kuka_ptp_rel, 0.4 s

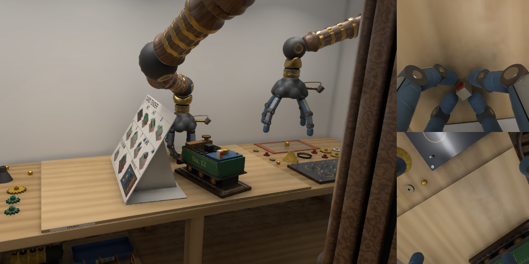R joints 48 91 -114 119 78 -69 -32, 568 -202 197, 0 0 -100, -24 97 0, 195, tips 0 -107 179, 107 0 179, 0 107 179, -107 0 179. L joints 20 60 -85 54 61 -75 68, 816 128 31, 3 1 -100, -85 -52 -3, 30, tips 0 25 179, 24 1 179, 0 -24 179, -24 0 179. Torso joints 494. Base. Camera -449 611 479, 88 -39 -25, -40 -92 5

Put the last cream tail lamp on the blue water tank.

R: GRIP(194.7)
L: PTP_REL {A1 -0.60, A2 0.79, A3 -0.74, A4 -1.53, A5 2.38, A6 0.04, A7 1.36}
L: GRIP(26.2)
L: SET_thumb({thumb_x 0.0, thumb_y -3.1, thumb_z 0.0})
L: SET_index({index_x -2.1, index_y -1.0, index_z 0.0})
L: SET_middle({middle_x 0.0, middle_y 3.2, middle_z 0.0})
L: SET_ring({ring_x 2.1, ring_y 0.0, ring_z 0.0})
